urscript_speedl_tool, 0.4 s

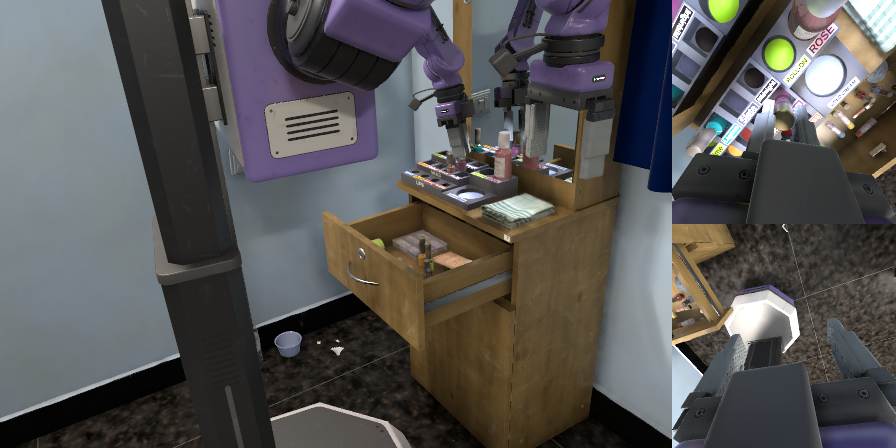R 276 240 677, 0 100 0, 33 0 -95, 94. L 264 401 1240, 17 98 -11, -53 -1 -85, 23. Base. Camera 1159, -4 41 91, 100 9 0

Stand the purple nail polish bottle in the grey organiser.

speedl(in_tool([0.000, 0.000, 0.000, 0.00, 0.00, 0.00]), a=5) # right
rq_move(0) # right
speedl(in_tool([-0.001, -0.001, 0.001, 0.00, 0.00, 0.00]), a=5) # left
rq_move(255) # left
set_base([0.000, 0.000, 0.000])
